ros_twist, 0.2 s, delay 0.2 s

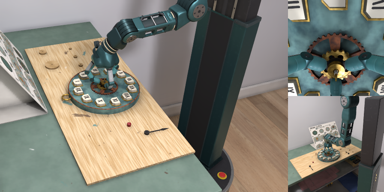R 426 -141 45, 0 0 -100, -64 77 0, 32, tips 0 -24 136, 21 12 136, -21 12 137. Base. Camera 1219 749 889, -61 -53 -60, -70 71 9

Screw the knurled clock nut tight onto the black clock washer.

twist: {linear: {x: 0.001, y: 0.005, z: -0.006}, angular: {x: 0.00, y: 0.00, z: 0.00}}
gripper: {position: 0.022}
thumb: {thumb_x: 0.000, thumb_y: 0.025, thumb_z: 0.000}
index: {index_x: -0.020, index_y: -0.012, index_z: -0.001}
middle: {middle_x: 0.024, middle_y: -0.017, middle_z: 0.000}
cmd_vel: {linear: {x: 0.000, y: 0.000}, angular: {z: 0.00}}
